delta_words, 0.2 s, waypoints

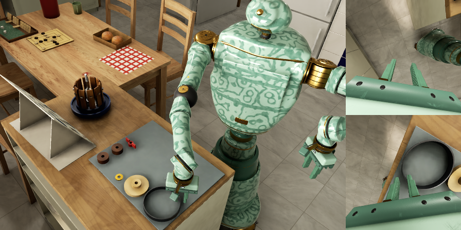R 67 977 637, 0 100 1, -99 0 13, 21. L 522 854 685, -1 100 -1, -19 0 98, 40. Base. Camera 1033, 2 66 75, 100 -4 0

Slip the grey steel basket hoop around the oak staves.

R near 1 tipaway 0 L right 0 B500500500
